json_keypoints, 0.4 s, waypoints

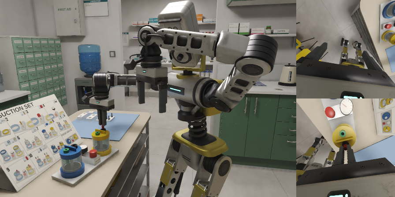R 397 -188 159, 2 -2 -100, 50 -87 2, 10. L 361 182 333, 0 0 -100, 0 -100 0, 110. Base. Camera 715 728 520, -51 -82 -25, -85 53 -1
{"right": {"points": [394.5, -185.7, 279.0, 389.0, -174.7, 158.7, 404.2, -200.9, 159.4]}, "left": {"points": [360.6, 182.0, 452.5, 360.6, 117.0, 332.6, 360.5, 247.0, 332.5]}, "base": [0.0, 0.0, 0.000]}

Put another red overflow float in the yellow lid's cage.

{"right": {"points": [394.8, -185.8, 270.3, 391.7, -179.1, 150.1, 401.9, -196.8, 150.6]}, "left": {"points": [360.5, 182.0, 452.5, 360.5, 117.0, 332.5, 360.5, 247.0, 332.5]}, "base": [0.1, 0.0, 0.000]}
